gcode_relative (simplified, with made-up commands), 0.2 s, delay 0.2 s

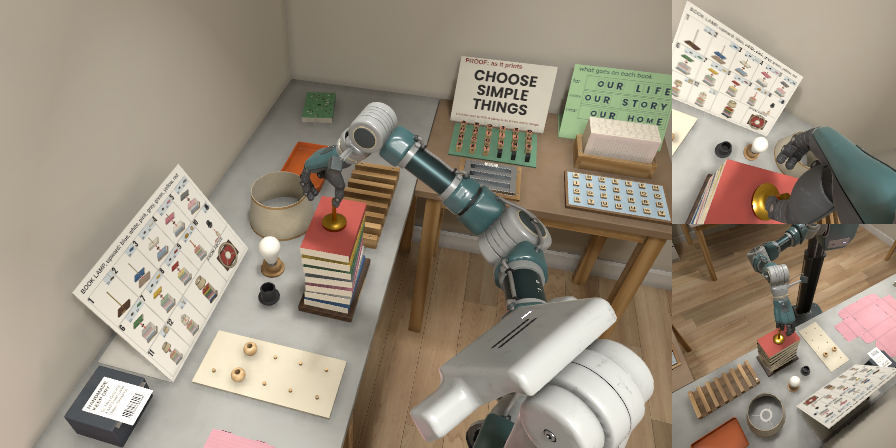R 572 -465 324, -2 1 -100, 100 -1 -2, 42, tips 15 19 124, 24 76 126, 7 76 125, -10 40 66, -21 39 60. Base. Camera 103 239 1054, 38 -61 -69, -85 -52 -1

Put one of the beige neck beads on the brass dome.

G91 G1 X5.6 Y35.4 Z-27.3 A0.3 B0.3 C3.0 S41.6
